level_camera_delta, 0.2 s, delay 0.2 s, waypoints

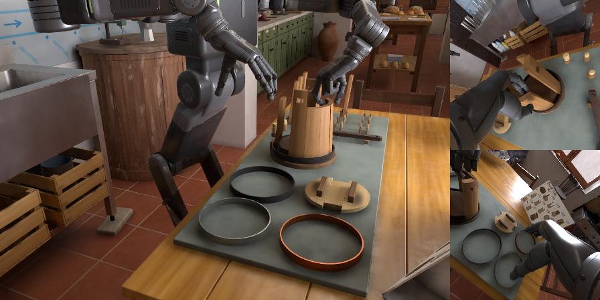R 39 222 809, 0 100 1, 98 0 -21, 96, tips 15 -12 123, 21 106 124, 4 106 125, -13 107 122, -28 104 102. L 306 330 1082, 4 100 -1, 99 -4 9, 30, tips 15 -25 124, 24 -69 125, 6 -69 125, -10 -40 66, -21 -39 59. Base. Camera 1315, -1 41 91, 100 2 0

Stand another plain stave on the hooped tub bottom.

R500500500500501500500 L515454516500481500501t500500500i500501500m501500500r500500499l500500500 B500500500
